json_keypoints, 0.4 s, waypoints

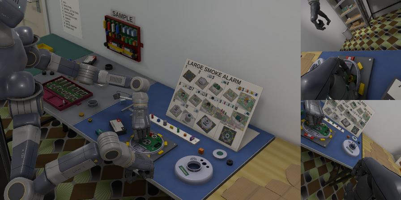R 423 -412 115, 0 0 -100, 94 34 0, 11, tips 17 28 106, 17 65 108, 6 43 74, -10 40 66, -21 39 60. L 492 -69 19, -1 -2 -100, 23 97 -3, 10, tips 18 -29 106, 18 -64 108, 7 -43 68, -10 -40 61, -21 -39 55. Base. Camera 209 -1402 1070, 21 82 -53, 97 -25 -1
{"right": {"points": [423.4, -411.8, 235.5, 408.4, -417.1, 115.5, 437.7, -406.7, 115.5], "thumb": [17.1, 28.2, 105.9], "index": [17.5, 65.1, 107.6], "middle": [6.1, 43.4, 74.0], "ring": [-9.9, 40.2, 65.9], "little": [-21.5, 39.3, 59.8]}, "left": {"points": [493.2, -65.7, 138.7, 495.5, -54.2, 18.3, 488.7, -82.9, 19.1], "thumb": [18.0, -29.1, 106.3], "index": [18.2, -63.8, 107.6], "middle": [6.5, -43.4, 68.3], "ring": [-9.5, -39.7, 61.0], "little": [-21.1, -39.3, 55.4]}, "base": [0.0, 0.0, 0.000]}

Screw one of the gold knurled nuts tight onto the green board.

{"right": {"points": [423.4, -413.4, 234.8, 408.4, -418.6, 114.8, 437.7, -408.2, 114.7], "thumb": [17.0, 28.0, 106.0], "index": [17.5, 64.4, 107.4], "middle": [5.7, 43.5, 73.9], "ring": [-9.9, 39.9, 65.8], "little": [-21.3, 39.3, 59.9]}, "left": {"points": [489.0, -65.1, 139.6, 483.6, -56.0, 19.2, 499.0, -81.5, 20.2], "thumb": [17.5, -29.4, 106.7], "index": [17.4, -64.0, 107.5], "middle": [6.5, -43.5, 70.7], "ring": [-9.5, -39.8, 62.6], "little": [-21.0, -39.3, 57.0]}, "base": [-0.2, -0.2, 0.000]}
